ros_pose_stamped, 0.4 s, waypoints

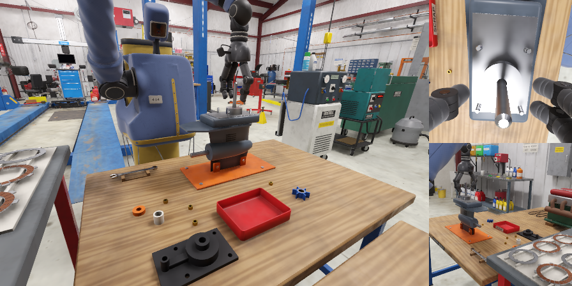R 593 139 309, -1 -1 -100, -100 2 1, 73, tips 0 -48 176, 15 48 178, -15 48 178. Camera 1212 -310 384, -81 48 -33, 50 87 2
pose: {position: {x: 0.5929, y: 0.1394, z: 0.3088}, orientation: {x: 0.700, y: -0.714, z: 0.001, w: 0.007}}
gripper: {position: 0.0734}
thumb: {thumb_x: 0.0000, thumb_y: -0.0483, thumb_z: 0.1765}
index: {index_x: 0.0152, index_y: 0.0475, index_z: 0.1782}
middle: {middle_x: -0.0152, middle_y: 0.0476, middle_z: 0.1778}

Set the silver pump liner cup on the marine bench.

pose: {position: {x: 0.5921, y: 0.1388, z: 0.2615}, orientation: {x: 0.700, y: -0.714, z: -0.001, w: 0.005}}
gripper: {position: 0.0729}
thumb: {thumb_x: 0.0000, thumb_y: -0.0479, thumb_z: 0.1765}
index: {index_x: 0.0152, index_y: 0.0474, index_z: 0.1781}
middle: {middle_x: -0.0152, middle_y: 0.0472, middle_z: 0.1778}
